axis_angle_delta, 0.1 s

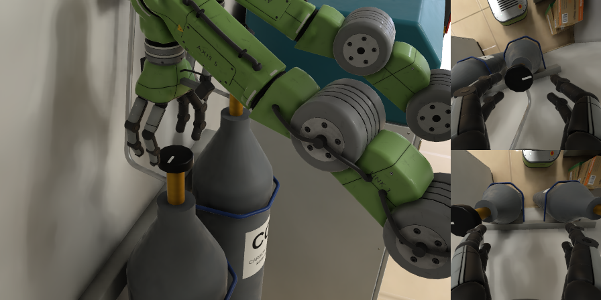R 681 -199 1280, 0 0 -100, 0 100 0, 126, tips 18 -74 147, 18 74 147, -18 74 147, -18 -74 147. L 661 34 1295, 0 -1 -100, 35 94 -1, 80, tips 18 48 147, 18 -47 147, -18 -47 147, -18 47 147. Camera 332 735 1794, 26 -79 -55, -94 -33 3

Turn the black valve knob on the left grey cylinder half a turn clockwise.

right position: 0.0 0.0 0.0; rotation: -0.40 -0.91 0.01 0.1
left position: -0.1 -0.7 0.1; rotation: 0.06 0.00 1.00 8.5; gripper: 8.0; thumb: 0.0 0.1 0.0; index: 0.0 0.0 0.0; middle: 0.0 0.0 0.0; ring: 0.0 0.0 0.0
